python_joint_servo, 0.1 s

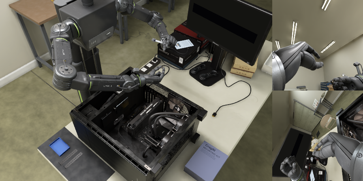R joints 88 41 -111 100 73 18 122, 547 21 366, -15 98 16, 92 20 -34, 0, tips 13 31 105, 13 48 106, 5 37 60, -8 34 53, -18 33 48. L joints 23 53 -38 115 45 29 40, 500 115 424, 42 -91 0, -34 -16 -93, 7, tips 13 -26 105, 13 -53 106, 5 -37 62, -8 -34 55, -18 -33 50. Torso joints 772. Base. Camera 1058 -730 1169, -46 50 -73, 75 66 -2
right.servo_j([1.540, 0.708, -1.943, 1.746, 1.276, 0.309, 2.125])
right.gripper.move(0.000)
right.move_thumb(0.013, 0.031, 0.105)
right.move_index(0.013, 0.048, 0.106)
right.move_middle(0.005, 0.037, 0.060)
right.move_ring(-0.008, 0.034, 0.053)
right.move_little(-0.018, 0.033, 0.048)
left.servo_j([0.407, 0.924, -0.670, 2.008, 0.777, 0.500, 0.697])
left.gripper.move(0.007)
left.move_thumb(0.013, -0.026, 0.105)
left.move_index(0.013, -0.053, 0.106)
left.move_middle(0.005, -0.037, 0.062)
left.move_ring(-0.008, -0.034, 0.055)
left.move_little(-0.018, -0.033, 0.050)
torso.move(0.772)
base.move(0.000, 0.000, 0.000)

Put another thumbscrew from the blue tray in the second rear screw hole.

right.servo_j([1.556, 0.730, -1.911, 1.766, 1.275, 0.129, 1.984])
right.move_thumb(0.013, 0.035, 0.104)
right.move_index(0.014, 0.045, 0.104)
right.move_little(-0.017, 0.033, 0.048)
left.move_thumb(0.012, -0.026, 0.105)
left.move_index(0.012, -0.054, 0.106)
left.move_little(-0.018, -0.033, 0.049)
